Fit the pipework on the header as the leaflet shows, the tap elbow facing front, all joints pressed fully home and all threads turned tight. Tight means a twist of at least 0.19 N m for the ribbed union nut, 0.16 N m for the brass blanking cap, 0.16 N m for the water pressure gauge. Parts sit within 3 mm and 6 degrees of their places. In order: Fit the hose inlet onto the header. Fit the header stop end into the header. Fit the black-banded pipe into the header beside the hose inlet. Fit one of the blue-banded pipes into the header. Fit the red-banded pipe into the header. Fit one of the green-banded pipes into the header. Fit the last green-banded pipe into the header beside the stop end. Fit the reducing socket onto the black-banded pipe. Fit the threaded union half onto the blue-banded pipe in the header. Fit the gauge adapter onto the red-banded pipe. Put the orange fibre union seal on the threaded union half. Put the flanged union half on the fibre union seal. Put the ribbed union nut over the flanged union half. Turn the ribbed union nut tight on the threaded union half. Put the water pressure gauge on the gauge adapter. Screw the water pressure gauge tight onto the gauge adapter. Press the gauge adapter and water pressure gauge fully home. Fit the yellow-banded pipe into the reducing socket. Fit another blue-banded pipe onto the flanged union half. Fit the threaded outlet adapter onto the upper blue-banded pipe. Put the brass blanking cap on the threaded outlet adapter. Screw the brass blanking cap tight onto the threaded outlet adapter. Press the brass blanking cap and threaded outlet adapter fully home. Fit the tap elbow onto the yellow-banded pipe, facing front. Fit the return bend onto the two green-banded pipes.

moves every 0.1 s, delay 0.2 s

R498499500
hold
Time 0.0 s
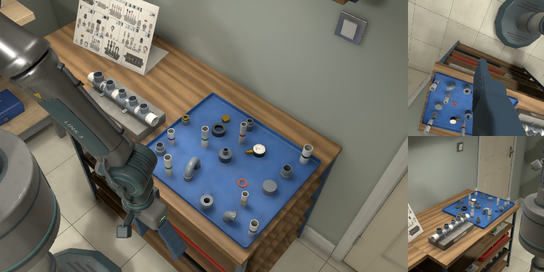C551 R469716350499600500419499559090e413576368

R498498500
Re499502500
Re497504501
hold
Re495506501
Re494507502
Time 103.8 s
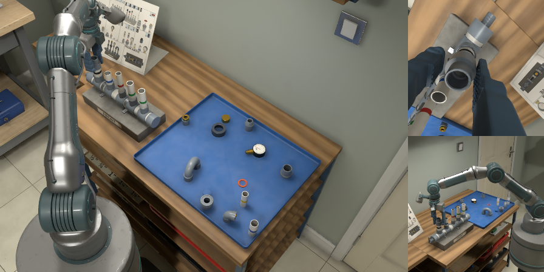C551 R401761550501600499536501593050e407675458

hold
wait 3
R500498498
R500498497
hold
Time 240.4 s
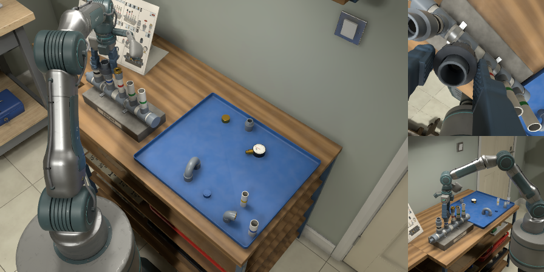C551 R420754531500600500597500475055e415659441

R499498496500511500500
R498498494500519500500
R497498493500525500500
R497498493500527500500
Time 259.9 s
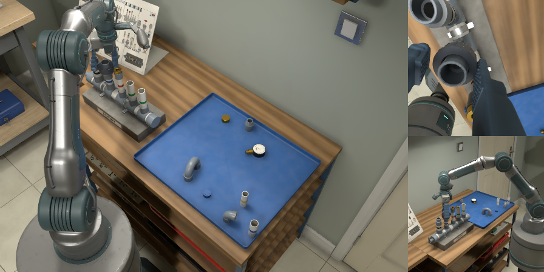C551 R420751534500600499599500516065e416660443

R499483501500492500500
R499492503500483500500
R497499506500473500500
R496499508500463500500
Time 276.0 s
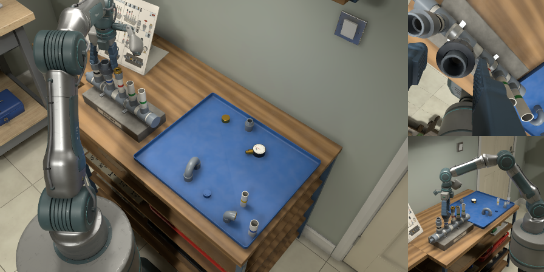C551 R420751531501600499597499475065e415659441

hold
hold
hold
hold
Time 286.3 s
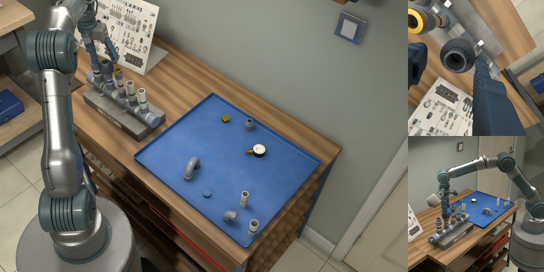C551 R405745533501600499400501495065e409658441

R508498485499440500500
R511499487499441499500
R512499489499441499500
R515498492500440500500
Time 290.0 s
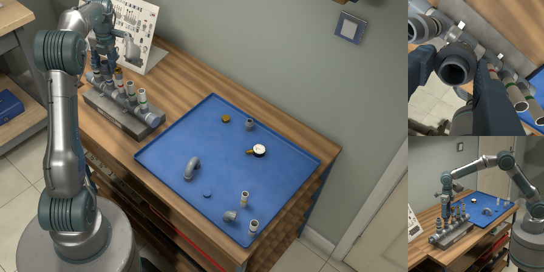C551 R419754530501600499591499458055e415658440

R495499494500527501500
R495499494500527500500
R494498494500528500500
R494499495500528500500
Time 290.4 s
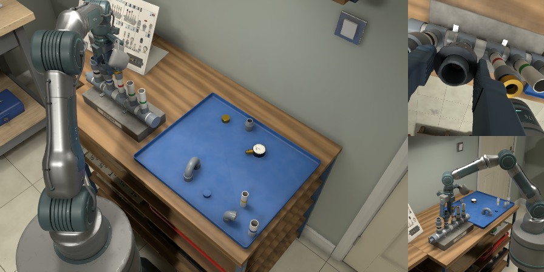C551 R417754528500600500568499426055e414657438

R494499496500528500500
R494499496500527500500
R494499497500527501500
R494499498500527501500
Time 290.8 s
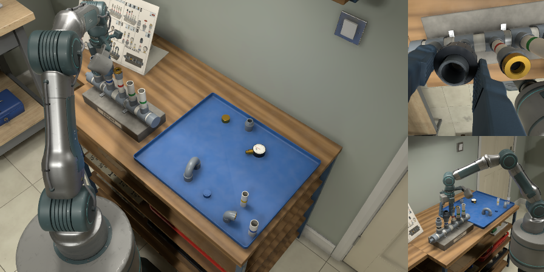C551 R415754527501600499534499406055e413656437

R493499498500528500500
R493499499500528500500
R493499499500528500500
R494499500500527501500
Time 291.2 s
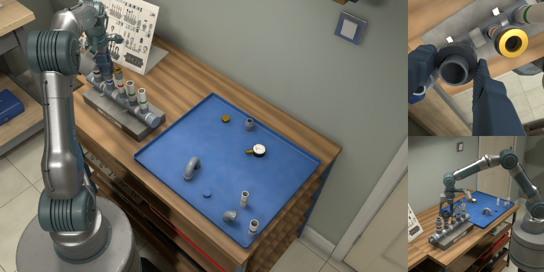C551 R412754526501600499496499400055e412656437

R494498501500527501500
R494498501500528500500
R494498502500528500500
R494499502500528500500
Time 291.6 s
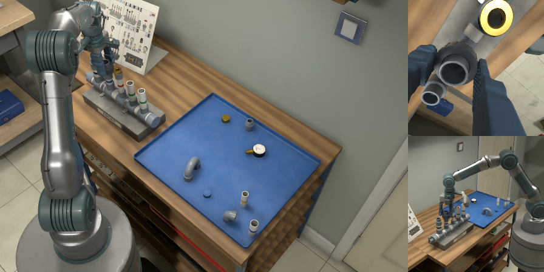C551 R410754527501600499458499409055e411656438

R496499503500527500500
R496499503500527500500
R496498504501528500500
R496499504501528500500
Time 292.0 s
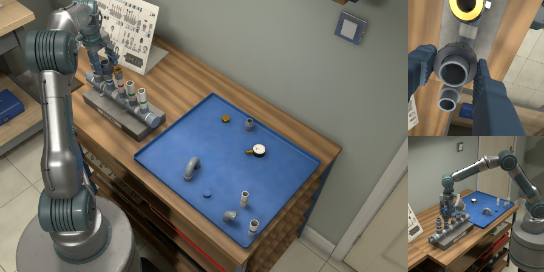C551 R408754529501600498427500432054e410658440

R497499505501528500500
R498499505500527501500
R498498505500527501500
R499498505500528500500
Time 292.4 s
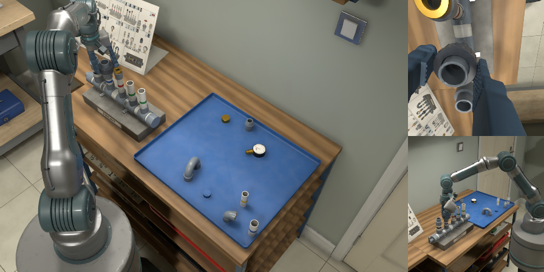C551 R406754531501600499406501465055e410659442

R499499505501528500500
R500499505501527500500
R501498505501527500500
R502498506500528500500
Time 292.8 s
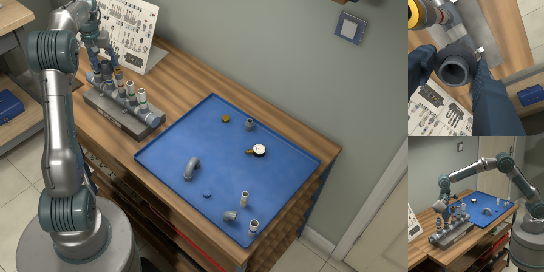C551 R406754533500600499400500504055e410661444

R502499505500528500500
R503499505500528500500
R503499504501527500500
R504498504501527500500
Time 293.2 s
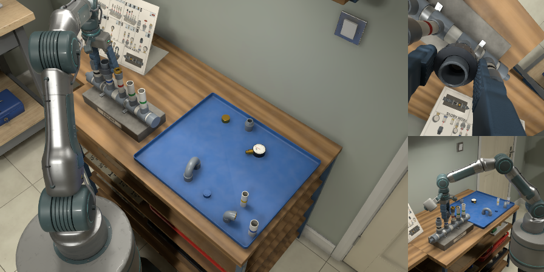C551 R407754536500600499409501541055e410663446

R505498503501528500500
R505498503500528500500
R506499503500528500500
R506499503500527499500
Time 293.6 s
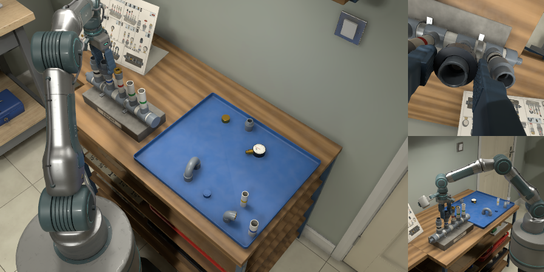C551 R408754538500600499432501573055e411664447

R506499502500527499500
R506499501500527500500
R507499500501528500500
R507499499501528500500
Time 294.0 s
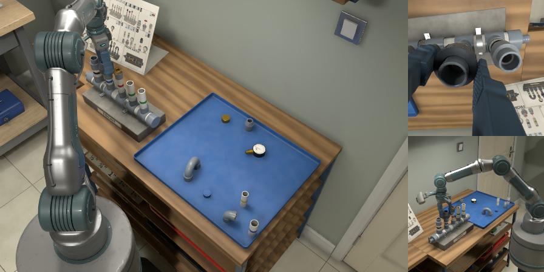C551 R411754540500600499464501593055e412665448

R506498498500528499500
R506498498500528500500
R506498498500527500500
R507498497500527500500
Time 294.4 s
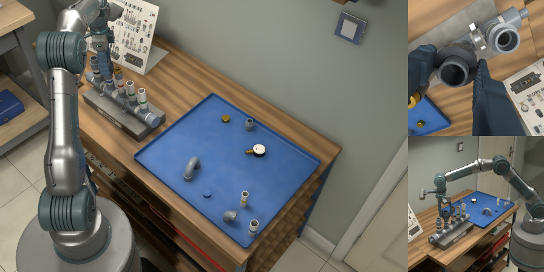C551 R413754540500600499503501600055e413665448

R507499496500528499500
R506499496500528499500
R506498495500527500500
R505498495500527500500
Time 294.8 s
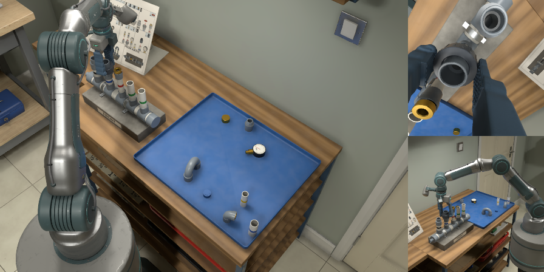C551 R416754539500600499541500591055e414664448

R505499494500528500500
R504499493500528500500
R504499493500528500500
R504499493500527500500
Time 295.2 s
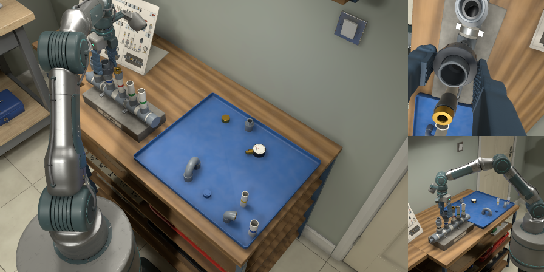C551 R418754538500600500569500572055e414663447

R503499493500527500500
R502498492500527500500
R501498493500523500500
R501498494499516500500
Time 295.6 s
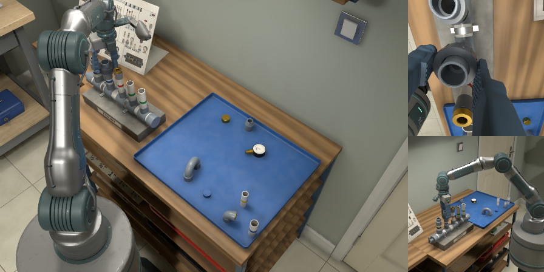C551 R419754536500600500593500537055e415661444

R501499497499508500500
R500499498500503500500
hold
hold
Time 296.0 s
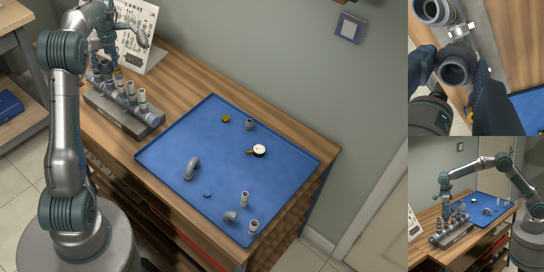C551 R420754534500600499599500517054e415661444

hold
hold
R501498499500500500509
R501495499500500500511
R502487500
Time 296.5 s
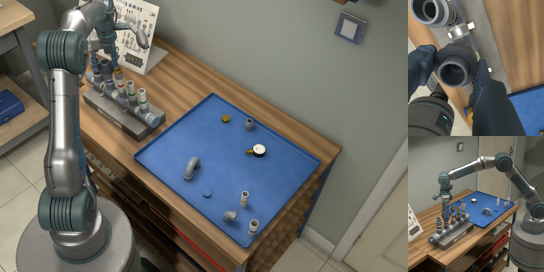C551 R420754534500600500599500517054e415661444

R503479500
R503476499
R501479498500499500500
R499486500500492500500
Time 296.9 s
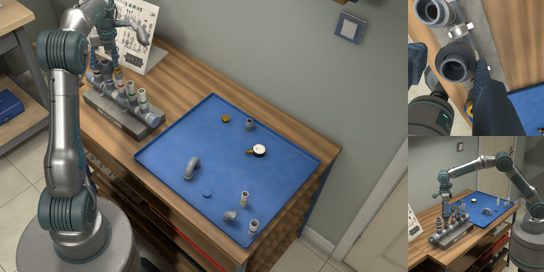C551 R420749535500600499599500517065e416660443

R498494503500483500500
R497499506500472500500
R496500508500463500500
R493499509500453500500
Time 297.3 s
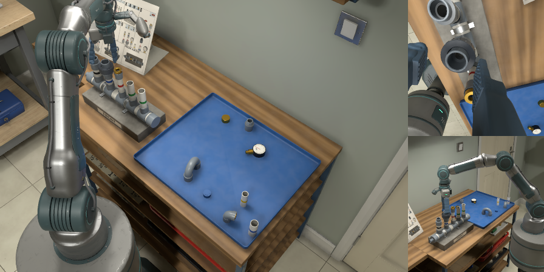C551 R420745536500600499595500532065e415660443

R490498509500446500500
R487498507501441500500
R486498505501440500500
R485499501501440500500
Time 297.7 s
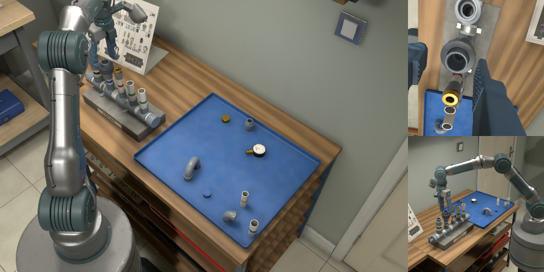C551 R417745540501600498554501584065e414663447

R485499499500440501500
R485498495500440501500
R485498493500441501500
R487498489501441501500
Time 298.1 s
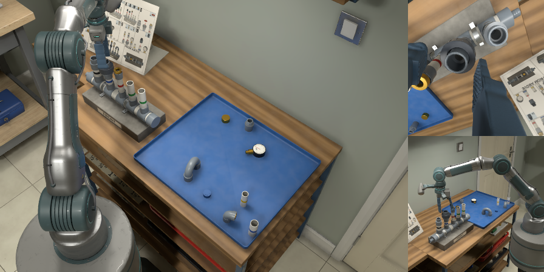C551 R411745541501600499473501596065e411664447

R490499487501441501500
R493498484500440500500
R495498484500440500500
R498498483500440500500
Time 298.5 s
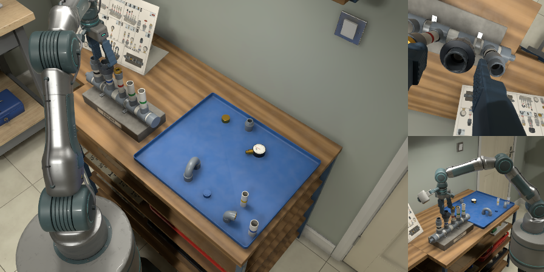C551 R406745537500600500411500545065e409660443

R502499483499441500500
R505498483499441500500
R508498485499441500500
R511498487500440501500
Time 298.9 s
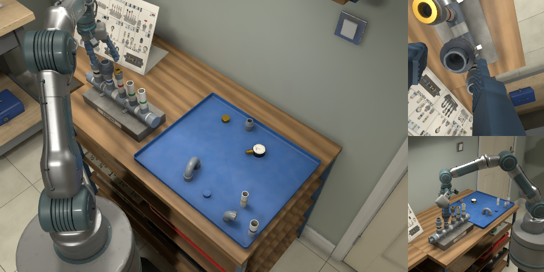C551 R406745530501600499407501464065e410656438

R512499489500440500500
R514499492500440500500
R515498494499441499500
R516498499499441499500
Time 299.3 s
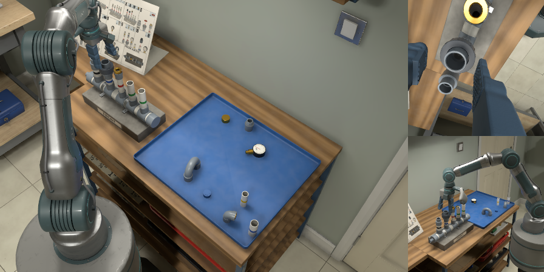C551 R410745526500600500464500407065e412654434

R516499502500440499500
R515499505500440500500
R513499507500442500500
R509498508500448499500
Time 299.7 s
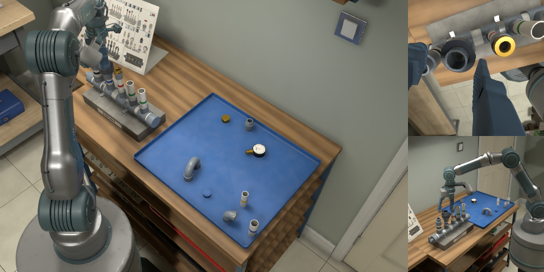C551 R416745526500600499545499411065e414655436

R507499508501456499500
R505499506501466500500
R503500504500476500500
R501506502500487500500
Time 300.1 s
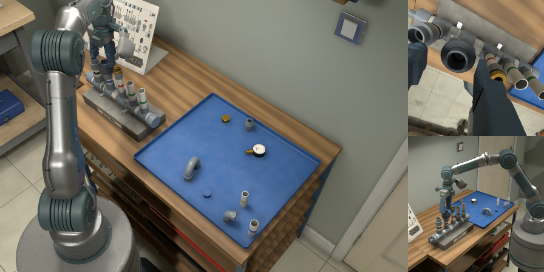C551 R420745530500600499592499460065e415657439

R500513500
R500518499
R500516498501501499497
R499512498
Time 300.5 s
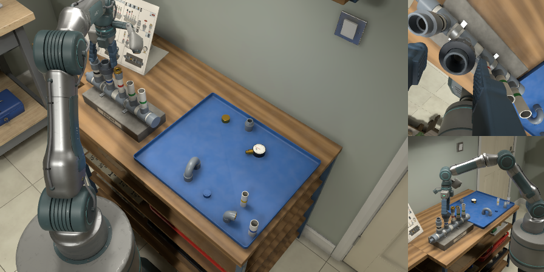C551 R420749531500600499597500476065e416658441

R499507499
R499503499500500500500
R500500499
hold
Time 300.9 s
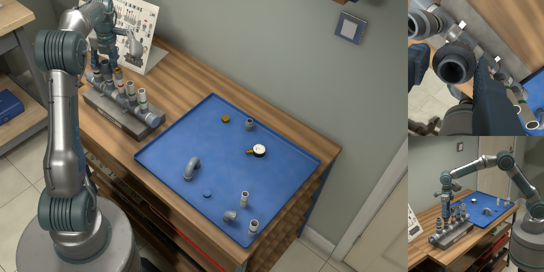C551 R420754531501600499597499475062e415659441

hold
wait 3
R499498499
R498497499500500500492
hold
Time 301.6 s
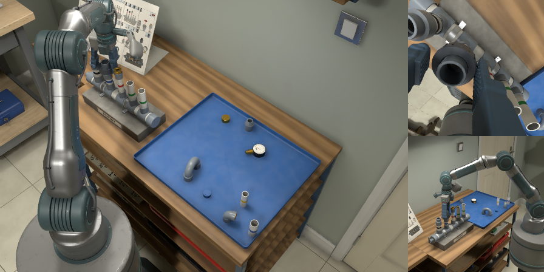C551 R420754531501600499597499475062e415659441

hold
hold
R500498498501501501500
R500498497501505500500
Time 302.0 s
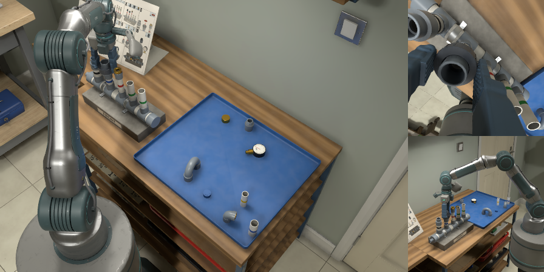C551 R419754531501600499597499475055e415659442

R499498495500511500500
R498498494500519500500
R497499493500525500500
R496499493500527500500
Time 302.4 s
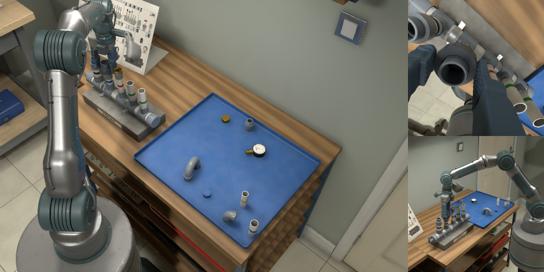C551 R419754530501600499592499462055e415658440

R496499493500527500500
R495499494500528501500
R495499494500528501500
R494499495500528500500
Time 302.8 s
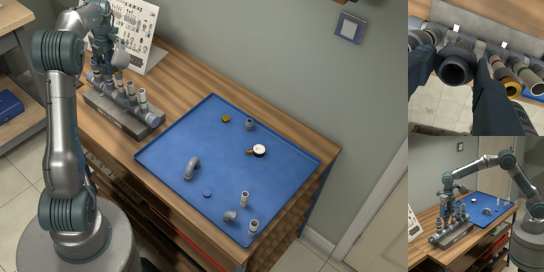C551 R418754528501600500571499430055e414657439

R494498495500527500500
R494499495500527500500
R494499496500527501500
R493499497500528501500
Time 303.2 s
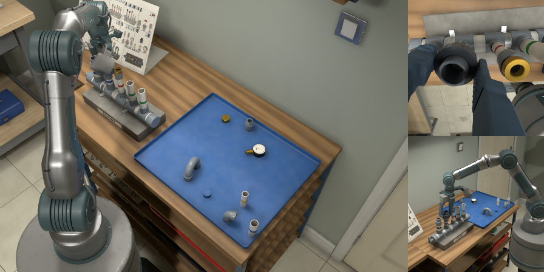C551 R415754527501600500539499408055e413656437

R493499498500528501500
R493499498500528500500
R494499499500527500500
R493499500500527500500
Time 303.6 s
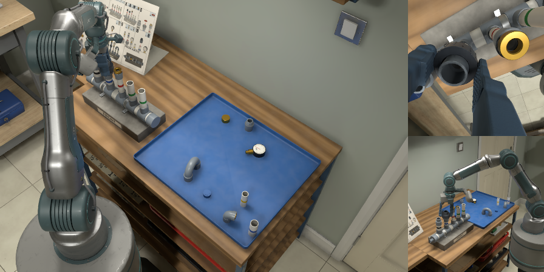C551 R413754526501600500500500400055e412656437

R494499500500527501500
R494498501500528501500
R495498501500528500500
R494498502500528500500
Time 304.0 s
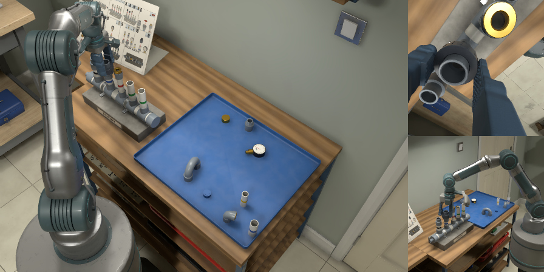C551 R410754527501600499463500407055e411656438

R494499502500527500500
R495499503500527501500
R496499503500528500500
R496498504501528500500
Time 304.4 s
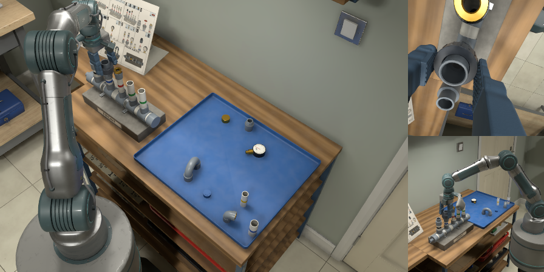C551 R408754528501600499430500428055e410657439

R496499504501528500500
R497499505501527500500
R498499505500527500500
R498498505500527501500
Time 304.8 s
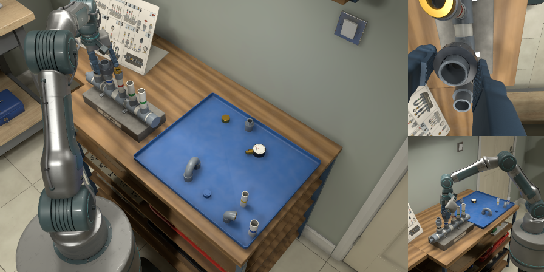C551 R407754531501600499408501461055e410659441

R499498505500528501500
R500498505501528500500
R500499505501528500500
R501499505501528500500
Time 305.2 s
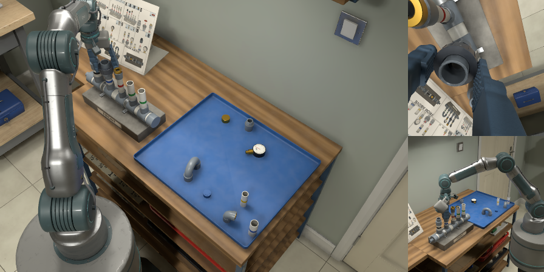C551 R406754533500600499400500499055e410660443

R502499505500528500500
R502498505500527500500
R503499505500527500500
R504498505501527500500
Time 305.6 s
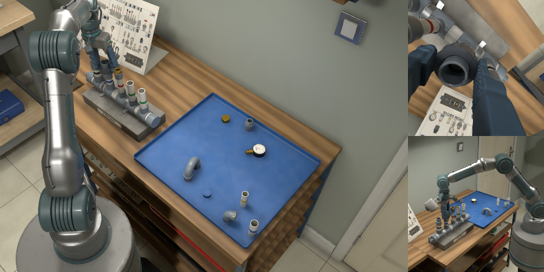C551 R407754536500600499407501537055e410662445

R504499504501528500500
R504498503500528500500
R505499503500528500500
R506499503500527500500
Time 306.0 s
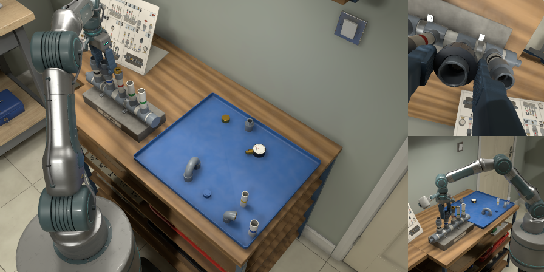C551 R408754538500600499428501570055e410663447

R506499502501527500500
R506499501500528499500
R506498501500528499500
R506498501500528500500
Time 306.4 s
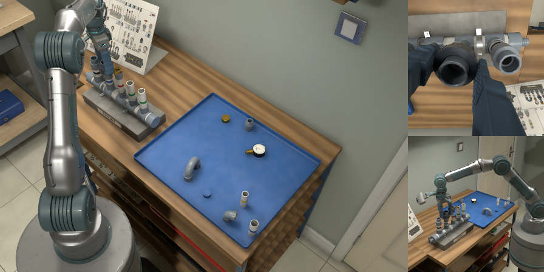C551 R410754539500600499460501592055e411664448

R507498500501527500500
R507499498501527500500
R506499498500527500500
R506499498500528500500
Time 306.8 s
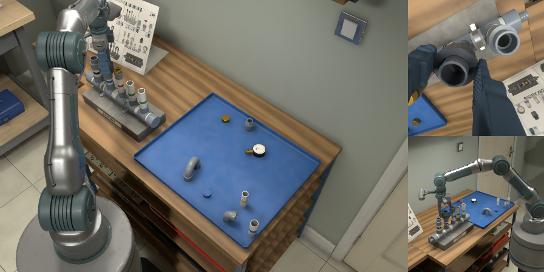C551 R413754540500600500498500600055e412665448

R507499497500528499500
R507498496500528499500
R506498496500527500500
R506498495500527500500
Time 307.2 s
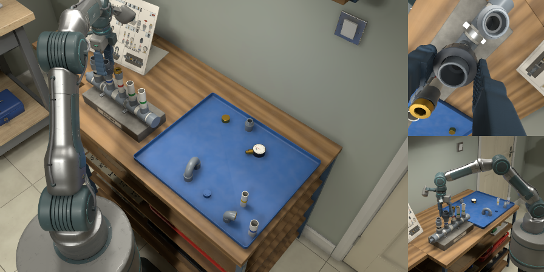C551 R416754539501600499536500593055e413664448

R506498494500528500500
R505499494500528500500
R504499494500528500500
R504499493500527500500
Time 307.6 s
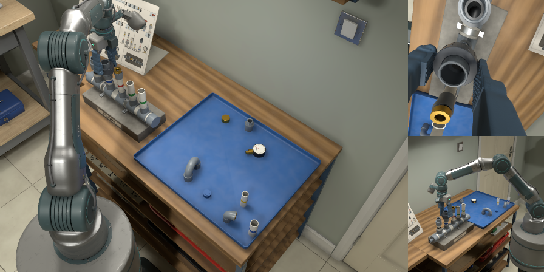C551 R418754538500600500569500572055e415663447

R504498493500527500500
R503498492500527500500
R502499493500527500500
R501499493500523500500
